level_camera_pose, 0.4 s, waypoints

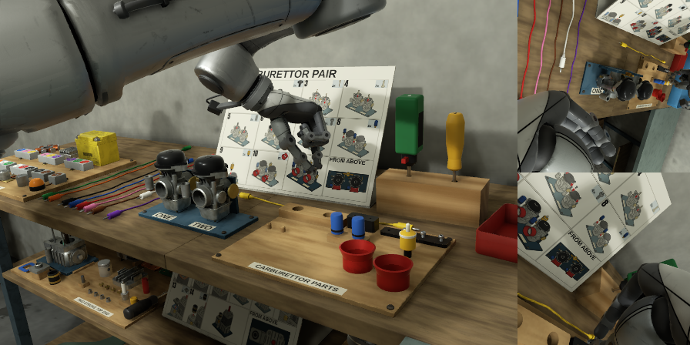R 76 256 856, 31 90 -30, 80 -8 59, 0, tips 17 39 135, 18 60 136, 7 47 74, -11 44 66. L -415 115 1093, 28 -18 -94, -47 -88 3, 22, tips 15 -31 134, 25 -69 136, 6 -70 135, -11 -70 131. Base. Camera 1204, -2 30 95, 100 8 0
R519564464531590470580492559000t500500500i500500500m500500500r500500500 L396529523528482406453412503022t500500500i500500500m500500500r500500500 B500500500

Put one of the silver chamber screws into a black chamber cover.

R487554480535590474572492569000t500505499i501495499m500500501 Lt500500501
